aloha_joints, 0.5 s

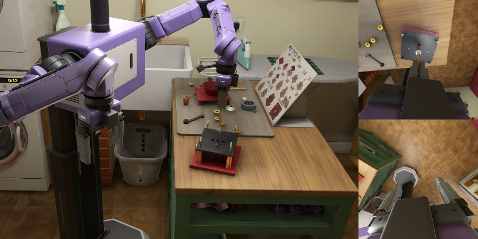R joints 148 97 60 122 -12 -157 110, 352 -414 309, 0 0 -100, -21 -98 0, 94. L joints 125 37 61 108 -39 -91 100, 464 128 232, 0 0 -100, 21 -98 0, 7. Torso joints 824. Base. Camera 873 -1079 851, -38 79 -48, 89 45 4
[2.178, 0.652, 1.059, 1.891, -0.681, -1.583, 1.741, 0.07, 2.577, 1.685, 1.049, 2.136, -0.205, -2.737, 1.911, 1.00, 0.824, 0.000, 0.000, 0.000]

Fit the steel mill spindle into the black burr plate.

[2.175, 0.656, 1.056, 1.895, -0.688, -1.578, 1.738, 0.00, 2.577, 1.687, 1.049, 2.136, -0.205, -2.739, 1.912, 1.00, 0.824, 0.000, 0.000, 0.000]
